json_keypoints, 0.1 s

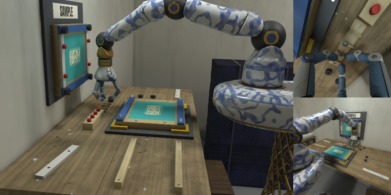R 668 -108 39, 0 0 -100, 100 1 0, 24, tips 0 -20 132, 17 10 133, -17 10 133. Base. Camera 362 1056 384, 10 -96 -27, -99 -12 3
{"arm": {"points": [667.5, -108.3, 158.5, 646.0, -108.7, 38.5, 689.8, -108.1, 38.6], "thumb": [0.0, -20.0, 132.3], "index": [17.2, 9.8, 132.7], "middle": [-17.3, 9.7, 132.9]}, "base": [0.0, 0.0, 0.000]}

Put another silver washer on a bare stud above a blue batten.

{"arm": {"points": [667.6, -109.5, 144.2, 646.0, -109.7, 24.2, 689.8, -109.1, 24.3], "index": [17.6, 9.4, 132.7], "middle": [-17.7, 10.1, 132.9]}, "base": [0.1, 0.1, 0.000]}
